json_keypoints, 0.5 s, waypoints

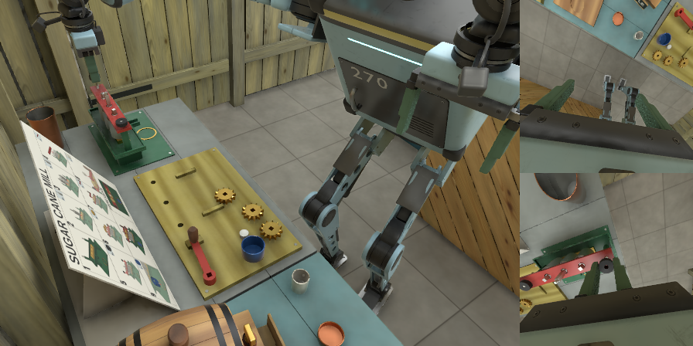R 494 -609 146, 0 0 -100, -35 -94 0, 24. L 386 206 316, 0 0 -100, 0 -100 0, 110. Base. Camera 876 307 641, -55 -49 -67, -68 73 2
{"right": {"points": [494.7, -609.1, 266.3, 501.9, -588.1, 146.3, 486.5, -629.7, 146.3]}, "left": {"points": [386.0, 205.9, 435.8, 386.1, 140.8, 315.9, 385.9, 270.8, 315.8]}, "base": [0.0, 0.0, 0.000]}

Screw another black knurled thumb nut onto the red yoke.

{"right": {"points": [495.6, -609.4, 260.3, 498.2, -599.9, 140.2, 491.7, -619.1, 140.3]}, "left": {"points": [385.9, 206.0, 435.5, 386.0, 141.0, 315.5, 385.8, 271.0, 315.4]}, "base": [-0.1, 0.0, 0.000]}
